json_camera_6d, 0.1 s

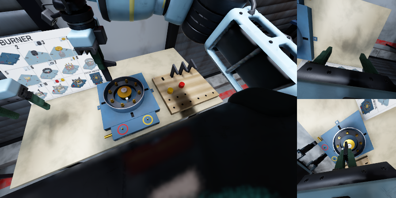R -166 -123 354, 0 54 84, -8 -84 54, 10. L -415 41 348, 0 53 85, -93 31 -19, 87. Base. Head -22 58. Camera 453, 0 -53 -85
{"right": {"position": [-0.166, -0.123, 0.354], "rotation": [-0.997, 0.065, -0.040, -0.076, -0.840, 0.537], "gripper": 0.010}, "left": {"position": [-0.415, 0.041, 0.348], "rotation": [0.367, 0.787, -0.496, -0.930, 0.313, -0.193], "gripper": 0.087}, "base": [0.000, 0.000, 0.000], "head": [-0.383, 1.011]}

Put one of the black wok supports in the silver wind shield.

{"right": {"position": [-0.209, -0.103, 0.342], "rotation": [-0.962, 0.228, -0.152, -0.273, -0.811, 0.517], "gripper": 0.000}, "left": {"position": [-0.415, 0.041, 0.348], "rotation": [0.367, 0.787, -0.496, -0.930, 0.313, -0.193], "gripper": 0.087}, "base": [0.000, 0.000, 0.000], "head": [-0.382, 1.011]}
